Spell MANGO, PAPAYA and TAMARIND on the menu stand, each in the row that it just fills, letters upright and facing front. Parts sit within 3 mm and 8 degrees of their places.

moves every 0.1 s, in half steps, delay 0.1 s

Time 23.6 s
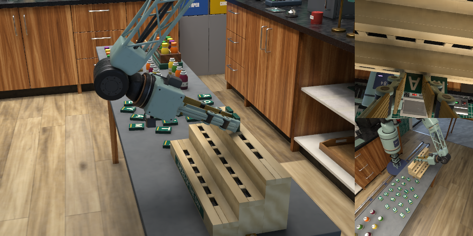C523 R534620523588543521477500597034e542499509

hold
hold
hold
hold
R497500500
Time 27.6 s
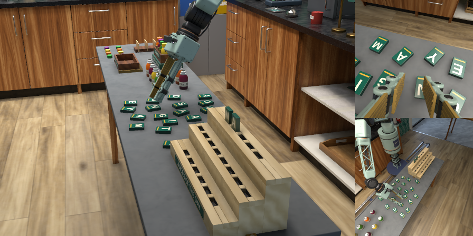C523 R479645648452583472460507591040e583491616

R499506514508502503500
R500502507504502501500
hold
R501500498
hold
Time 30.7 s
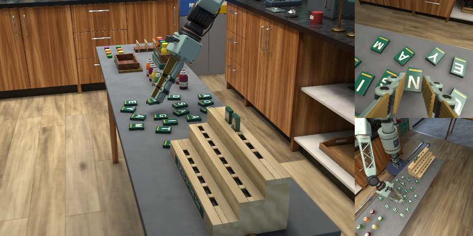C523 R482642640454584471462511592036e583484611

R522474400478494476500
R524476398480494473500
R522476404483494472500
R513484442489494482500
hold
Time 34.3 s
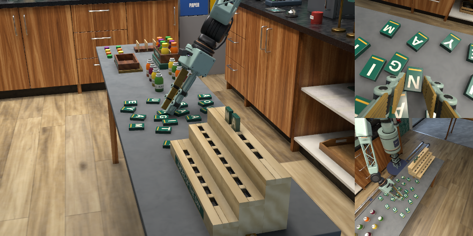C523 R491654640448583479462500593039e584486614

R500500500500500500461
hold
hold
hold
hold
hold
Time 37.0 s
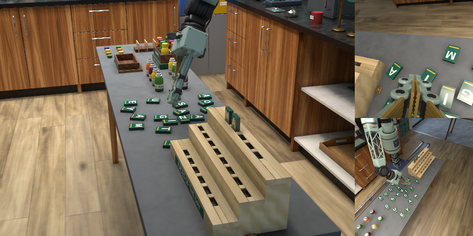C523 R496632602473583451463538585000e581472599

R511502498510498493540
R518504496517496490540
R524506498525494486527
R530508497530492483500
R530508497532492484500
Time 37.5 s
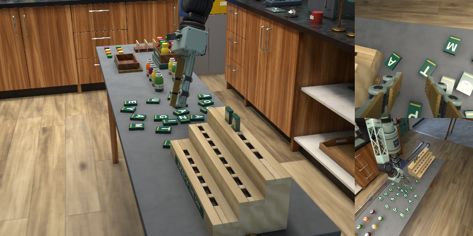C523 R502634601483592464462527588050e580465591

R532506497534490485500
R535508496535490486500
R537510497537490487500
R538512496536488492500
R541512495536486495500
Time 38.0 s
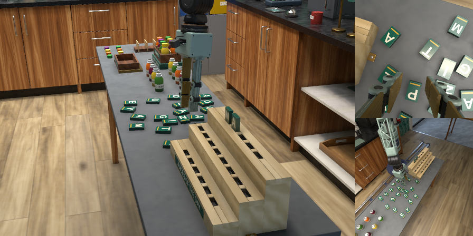C523 R510636601493599489457506590050e578458579

R542512494531486498500
R538512493524486501500
R536512495520486503500
R533510492514488505500
R529510492507490508500
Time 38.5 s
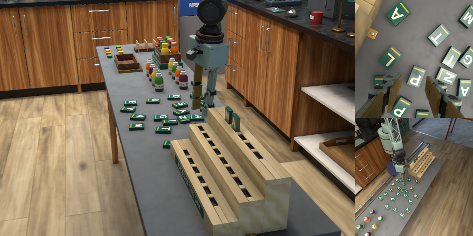C523 R521639600490599511446485582050e578451569

R528510496501492508500
R527510498500492507500
R527508498500492507500
R521508498498494509500
R518508499496496509500
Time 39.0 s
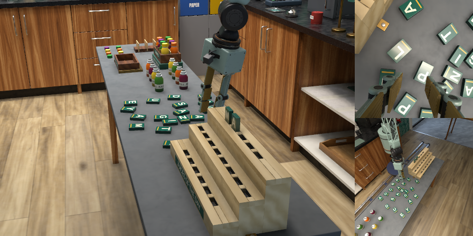C523 R528642599479597511441479578050e582449571

R516508495492498507500
R518510486489498504500
R518508489489498504500
R520508490488496506500
R518508493487496508500
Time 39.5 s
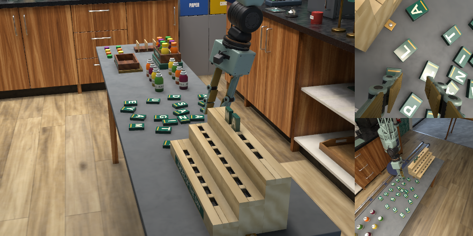C523 R532643597473596504440480578050e584449577

R520508493483498510500
R526512492476498512500
R527510490472496511500
R524508488468494509500
R521508488471496506500
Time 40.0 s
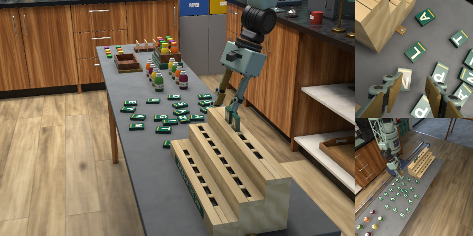C523 R537645595465593486440489579050e589451588

R516506492476496505500
R511504496483496502500
R507502498489498502500
hold
hold
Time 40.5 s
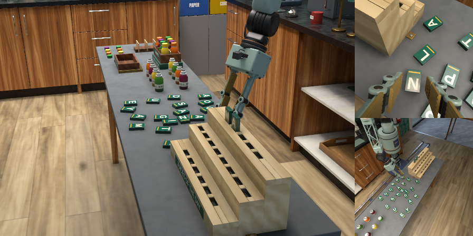C523 R541646593463588471438500578050e593457600

hold
hold
R499506502
R499510502
R500518500
R500524500
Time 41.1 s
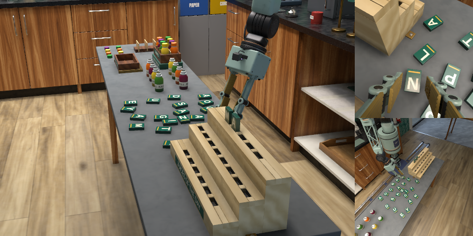C523 R541648593463588471438500578050e592459601

R500528500
R500524500
R500516500
R500508500
R500504500
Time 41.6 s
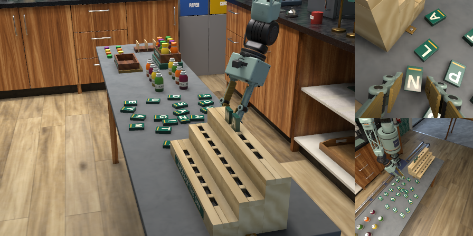C523 R540654593463588471438500578050e590463603

hold
hold
R500500500500498500460
R500500500500498500460
R500500500500500500460
hold
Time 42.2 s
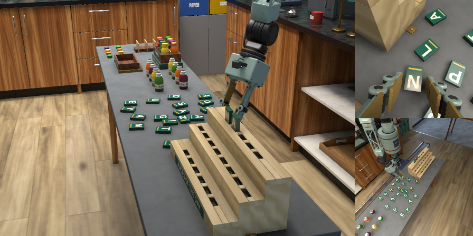C523 R540654593463588470437500578050e590464603

hold
R500500500500500500460
R500500500500500500464
hold
R500496500
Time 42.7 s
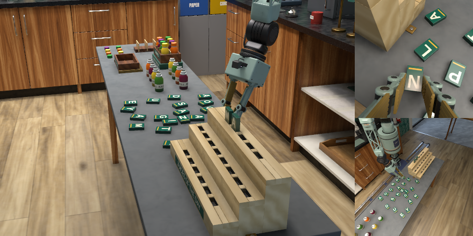C523 R540654593463588471437500578034e590463603

R500488500
R500468497503500500500
R496444492506500499500
R491422486510500497500
R485408476515498496500
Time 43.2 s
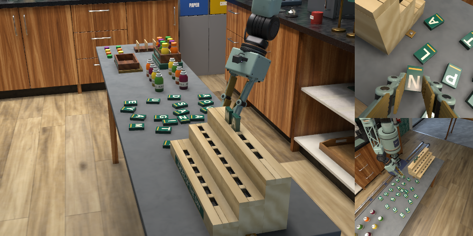C523 R540645592463589473438497578034e593452595

R480402470521498498500
R478398466524498498500
R477400463526498499500
R479402462526498499500
R477404460524500501500
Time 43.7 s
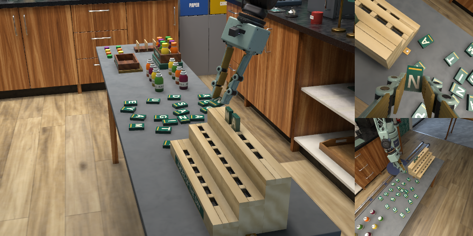C523 R535620585464593490437484576034e600431573

R474406458526502499500
R472408454527502500500
R473412450528502499500
R472418447528504496500
R474432441528506493500
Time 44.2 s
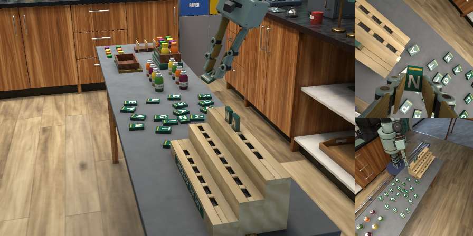C523 R528595573464592514438465570034e612413543

R474442438527510490500
R475456434527512488500
R479470434525514484500
R485484434523518480500
R492496434520522477500
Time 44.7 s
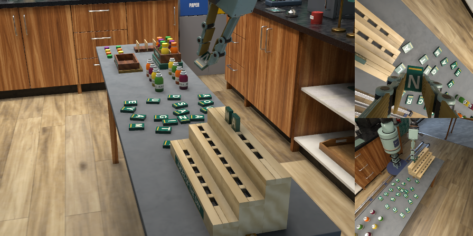C523 R522580554479589541440455566034e610411515

R497508438516522475500
R506514442513522472500
R509518447510524473500
R511522451508526473500
R512528454504524471500
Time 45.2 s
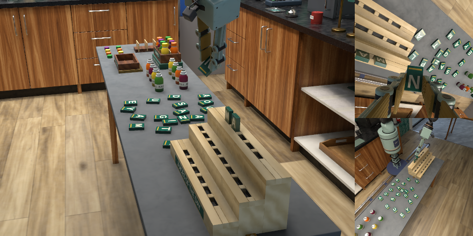C523 R523581538509584554445459573034e592424501

R515530456503524470500
R515532456503526470500
R515534459500526470500
R513538462498524469500
R513540465495524469500
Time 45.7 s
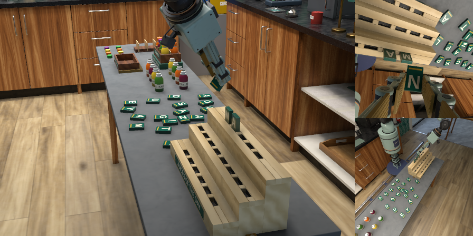C523 R528588526543575550453471584034e573444496

R513544465494524468500
R512544467494524468500
R512546467494522468500
R514548468491522468500
R517550470490520470500
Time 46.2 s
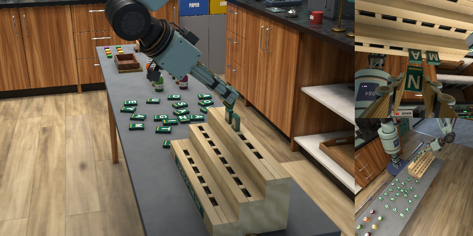C523 R532598515571561535465487593034e556469497

R516550475490518473500
R518550483491514478500
R519548492494510485500
R514536498496506492500
R506522502
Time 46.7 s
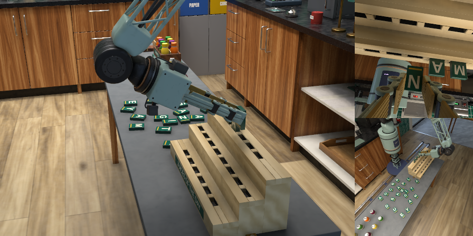C523 R536609510585547522475499597034e548486500

hold
R502502501
hold
R500500500
hold
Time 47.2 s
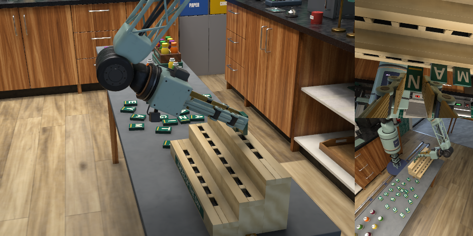C523 R537612510586547521476500597034e547488500

R500504500502502501500
R500510500
R500512500
R498510499
R500508500
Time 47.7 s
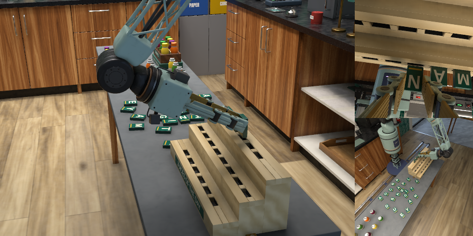C523 R537614510586547521477500597034e546490500

R500510500
R500512500
R499512502
R500510500
R500510500
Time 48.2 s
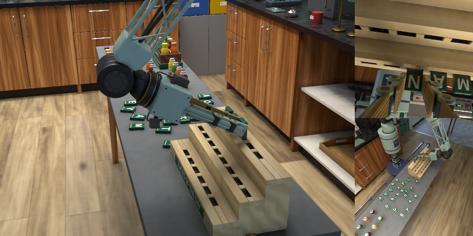C523 R537617510586547521477500597034e545492500

R500510500
R500510500
hold
hold
R500500500
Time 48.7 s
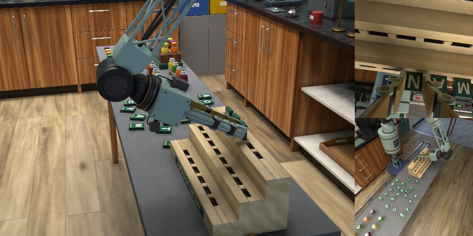C523 R537619510586547521477499597034e545493500

hold
hold
hold
R500500500500500500510
R500500500500500500505
hold
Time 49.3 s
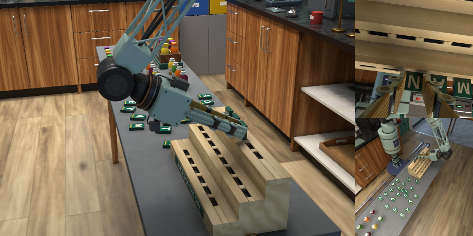C523 R537619510586547521477499597034e545493500

hold
hold
hold
R497500500
R490498497
R478492496502500501500
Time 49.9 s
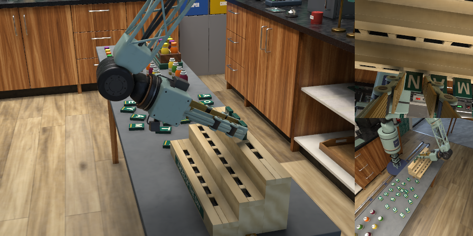C523 R536619510586547521477499597040e545493500

R458478496503498502500
R448472509506498509500
R454482535511496518500
R467492561517492528500
R472500571519490532500
